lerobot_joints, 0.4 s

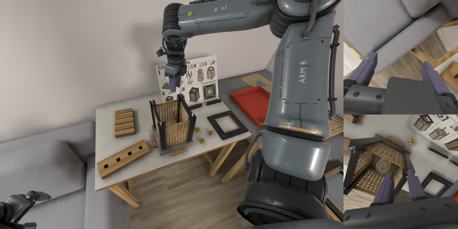R joints -12 136 -2 96 -64 43 -65, 419 -539 293, 0 0 -100, -8 -100 0, 30. L joints 39 -11 -6 83 -12 -108 23, 638 95 127, 25 -7 -96, 0 -100 7, 94. Torso joints 412. Base. Head -63 48. Camera 196 -70 683, 30 -59 -75, -89 -46 0
{"right_j1.pos": -12.3, "right_j2.pos": 136.4, "right_j3.pos": -2.3, "right_j4.pos": 96.2, "right_j5.pos": -64.4, "right_j6.pos": 42.5, "right_j7.pos": -64.9, "right_grip.pos": 32, "left_j1.pos": 39.2, "left_j2.pos": -11.3, "left_j3.pos": -5.8, "left_j4.pos": 82.8, "left_j5.pos": -12.2, "left_j6.pos": -108.2, "left_j7.pos": 23.0, "left_grip.pos": 100, "t1.pos": 411.8, "forward.pos": 0.0, "left.pos": 0.0, "turn_left.pos": 0.0, "pan.pos": -62.9, "tilt.pos": 48.5}

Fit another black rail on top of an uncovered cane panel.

{"right_j1.pos": -11.9, "right_j2.pos": 134.9, "right_j3.pos": -4.1, "right_j4.pos": 92.8, "right_j5.pos": -66.7, "right_j6.pos": 42.6, "right_j7.pos": -78.6, "right_grip.pos": 32, "left_j1.pos": 39.3, "left_j2.pos": -11.4, "left_j3.pos": -5.9, "left_j4.pos": 82.8, "left_j5.pos": -12.2, "left_j6.pos": -108.3, "left_j7.pos": 23.0, "left_grip.pos": 100, "t1.pos": 410.9, "forward.pos": 0.1, "left.pos": 0.1, "turn_left.pos": 0.0, "pan.pos": -62.9, "tilt.pos": 48.5}
